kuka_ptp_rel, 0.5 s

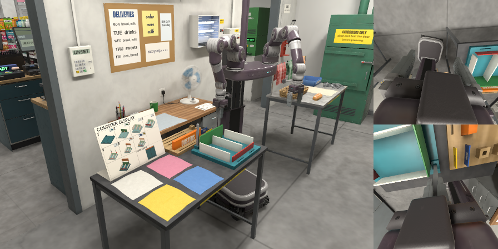R joints 69 55 26 126 0 -28 6, 131 -376 180, 0 0 -100, -97 -26 0, 11. L joints -28 42 27 76 0 35 28, 458 -25 293, 0 0 -100, 0 -100 0, 94. Torso joints 958. Base. Camera 1467 -1558 832, -77 52 -37, 56 83 -1

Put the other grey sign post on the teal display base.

R: PTP_REL {A1 -0.03, A2 2.48, A3 0.42, A4 -2.35, A5 0.00, A6 -0.55, A7 0.04}
R: GRIP(0.4)
